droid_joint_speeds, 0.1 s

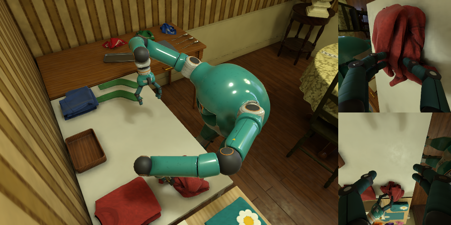R joints 135 77 -66 114 122 -96 -107, 420 -140 218, -1 17 -98, -100 -1 1, 80, tips 0 -49 145, 12 48 146, -12 48 147. L joints 128 61 -99 76 -46 108 42, 475 210 70, -64 -2 -77, 77 1 -64, 35, tips 0 27 145, 12 -25 146, -12 -25 146. Torso joints 314. Base. Camera 764 636 958, -36 -61 -71, -86 51 -1

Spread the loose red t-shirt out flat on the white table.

[0.00, 0.00, 0.00, 0.00, 0.00, 0.00, 0.00, 0.37, 0.000, 0.000, 0.000, 0.000, 0.000, 0.000, 0.000, 0.000, 0.000, 0.00, 0.00, 0.00, 0.00, 0.00, 0.00, 0.00, 0.79, 0.000, 0.000, 0.000, 0.000, 0.000, 0.000, 0.000, 0.000, 0.000, 0.000, 0.000, 0.000, 0.00]
